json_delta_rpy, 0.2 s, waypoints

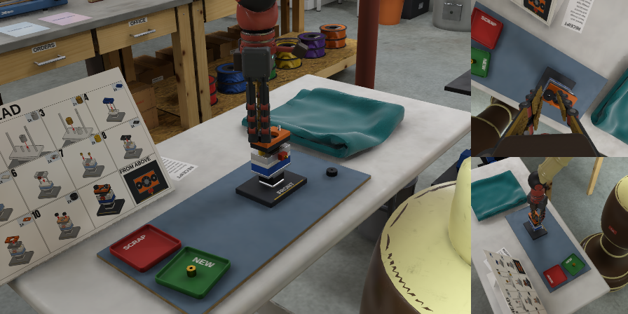R 556 -269 166, 0 0 -100, 43 -90 0, 33. Camera 4 551 631, 53 -70 -47, -81 -58 -6

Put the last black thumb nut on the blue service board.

{"arm": {"position": {"x": -0.2, "y": 0.6, "z": 0.1}, "rotation": {"roll": 0.0, "pitch": 0.1, "yaw": -29.5}}}
